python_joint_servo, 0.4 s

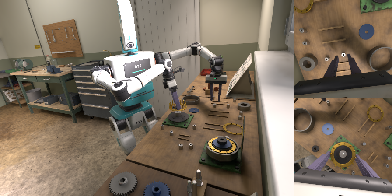R joints 81 3 -75 97 -104 96 34, 396 97 917, 11 17 -98, 84 -54 0, 102. L joints 115 68 -124 98 -82 79 -36, 446 406 864, 0 -1 -100, -89 -46 0, 38. Torso joints 308. Base. Camera 1135 -564 1363, -80 48 -36, 56 82 -12
right.servo_j([1.421, 0.048, -1.301, 1.692, -1.811, 1.677, 0.585])
right.gripper.move(0.102)
left.servo_j([2.009, 1.185, -2.157, 1.713, -1.428, 1.374, -0.630])
left.gripper.move(0.038)
torso.move(0.308)
base.move(0.000, 0.000, 0.000)

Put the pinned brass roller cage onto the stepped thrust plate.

right.servo_j([1.401, 0.057, -1.319, 1.696, -1.828, 1.658, 0.577])
right.gripper.move(0.092)
left.servo_j([1.990, 1.184, -2.161, 1.716, -1.439, 1.353, -0.623])
